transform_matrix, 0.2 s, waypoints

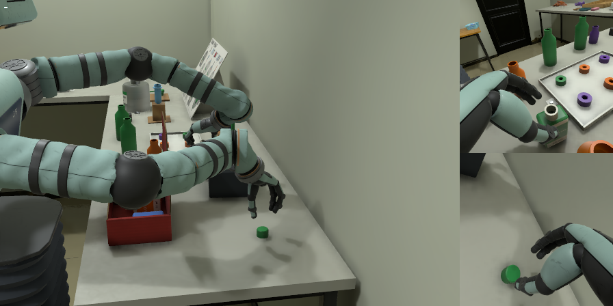R 666 -18 844, 0 0 -100, 87 50 0, 42, tips 13 12 105, 17 67 105, 4 66 105. L 560 417 870, 5 58 -81, 100 -9 0, 46, tips 13 -10 105, 18 -68 105, 4 -69 105. Base. Camera 451 -1105 1383, 12 93 -34, 99 -12 0
right matrix: -0.496 0.868 -0.002 0.666 0.868 0.496 0.003 -0.018 0.004 0.000 -1.000 0.844; gripper: 0.042; thumb: 0.013 0.012 0.105; index: 0.017 0.067 0.105; middle: 0.004 0.066 0.105
left matrix: 0.074 0.996 0.047 0.560 0.811 -0.087 0.579 0.417 0.581 -0.004 -0.814 0.870; gripper: 0.046; thumb: 0.013 -0.010 0.105; index: 0.018 -0.068 0.105; middle: 0.004 -0.069 0.105
base: 0.000 0.000 0.000

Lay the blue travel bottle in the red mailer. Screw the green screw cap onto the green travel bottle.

right matrix: -0.411 0.912 0.001 0.665 0.912 0.411 0.001 -0.019 0.000 0.001 -1.000 0.828
left matrix: 0.068 0.997 0.043 0.560 0.812 -0.081 0.579 0.422 0.580 -0.004 -0.814 0.855; thumb: 0.012 -0.010 0.105; index: 0.018 -0.069 0.105
